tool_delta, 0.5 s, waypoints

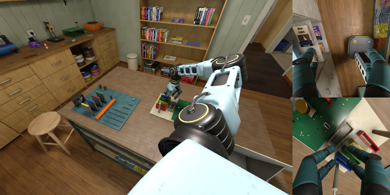R 185 565 589, 0 100 0, -95 0 -31, 25, tips 19 -21 131, 19 21 131, -19 21 131, -19 -21 131. L -409 430 -232, 0 100 0, 58 0 82, 112, tips 19 66 131, 19 -66 131, -19 -66 131, -19 66 131. Base. Head -55 44. Camera 661, 0 70 72, 100 0 0

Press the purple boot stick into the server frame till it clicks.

R409681511499500579499i500500499m500500500r500500500 L500500500500500500500 B500500500
